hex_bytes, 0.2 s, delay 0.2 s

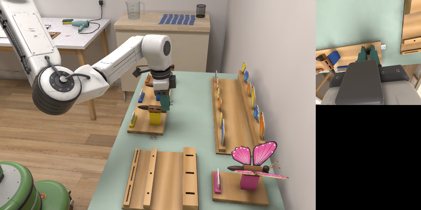R 20 533 784, 12 99 1, -12 2 -99, 15. Base. Camera 638, -1 56 83, 100 2 0

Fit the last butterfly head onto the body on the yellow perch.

800800800800800800B39800800800
